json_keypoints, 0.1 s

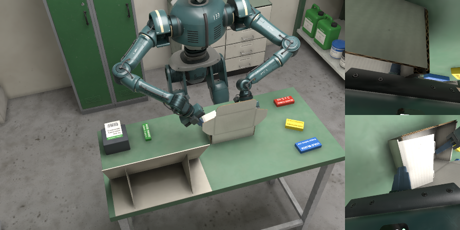R 471 -128 895, 3 56 -83, 3 83 56, 0. L 507 103 842, 58 -2 -82, 2 100 -1, 9. Base. Camera 1575 -506 2122, -70 15 -70, 26 96 -6
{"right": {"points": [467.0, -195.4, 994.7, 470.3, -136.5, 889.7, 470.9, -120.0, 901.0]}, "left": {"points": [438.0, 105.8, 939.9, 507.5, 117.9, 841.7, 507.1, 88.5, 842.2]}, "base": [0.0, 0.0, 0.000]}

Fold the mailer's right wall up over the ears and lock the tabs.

{"right": {"points": [467.4, -193.8, 987.0, 469.5, -139.6, 878.0, 470.4, -106.5, 902.2]}, "left": {"points": [437.7, 106.2, 925.5, 510.1, 117.9, 829.6, 509.9, 90.6, 829.9]}, "base": [0.0, -0.1, 0.000]}
